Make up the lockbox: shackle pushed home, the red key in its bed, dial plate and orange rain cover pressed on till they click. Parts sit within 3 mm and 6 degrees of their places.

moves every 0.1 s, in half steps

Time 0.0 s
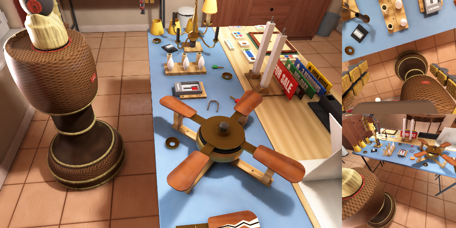C545 R469610537499600499486499401132e381488515

R497496499500500500460
R507506484500502500460
R522524465500506500460
R539542441500520500500
R551554425500538500500
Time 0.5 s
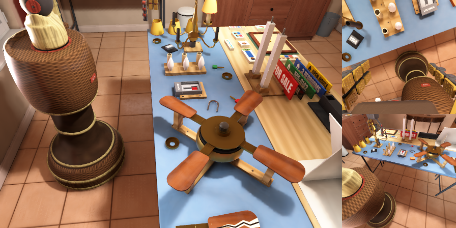C545 R475616529498600500477499403122e387489515

R560560415499552498460
R562566410499562498460
R563566407498568496460
R563566407498570496467
R563566407499572498500
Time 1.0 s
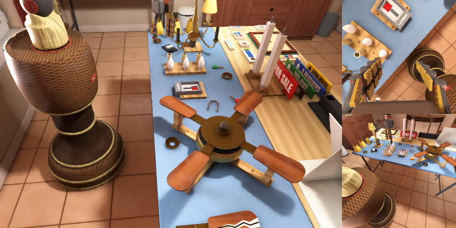C545 R489631509499600500433499426082e406498509

R563568407499572498500
R563568407499570498500
R565568406498570496500
R565566406497570497500
R563566407497570497500
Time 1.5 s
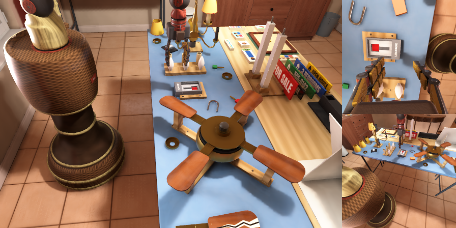C545 R508651483499600501401499484067e426512498

R562566410498568496500
R561564412498562496500
R555556419499548498500
R548546433499530498500
R537534448498514496500
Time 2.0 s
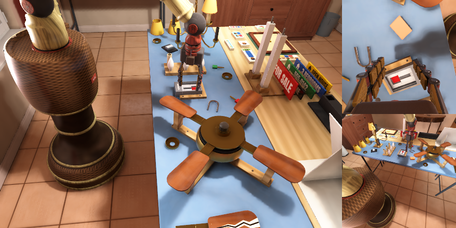C545 R522667463499600501403499526067e441530486

R526524463
R515512479
hold
hold
hold
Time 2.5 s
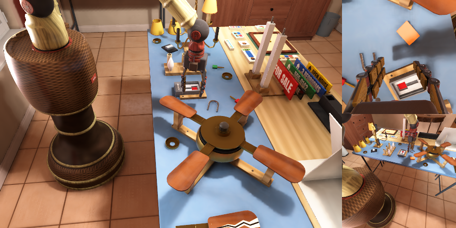C545 R524669459500600500404500526067e444535483

hold
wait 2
R498494501
hold
R496494500
R496496500
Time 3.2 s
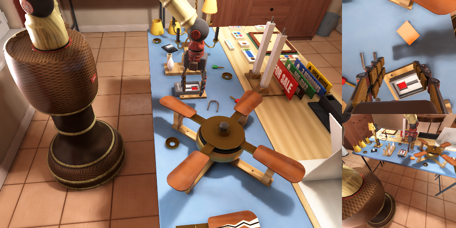C545 R524669459500600500404500526067e444535483

hold
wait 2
B504501500
B511502500
B519503500
B525504499
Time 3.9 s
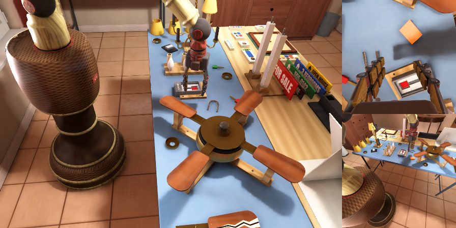C545 R528669459501600500404501526067e448535483

B530505499
B533506499
B534506500
B532506500
B529505500
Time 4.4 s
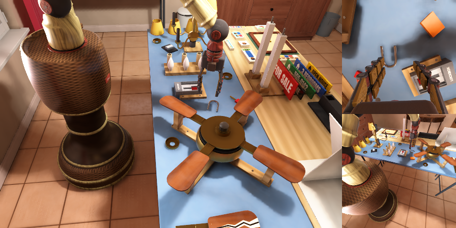C545 R544669459500600500404500526067e463535484

B524505499
B518503499
B510502500
R496496500500500500500
hold
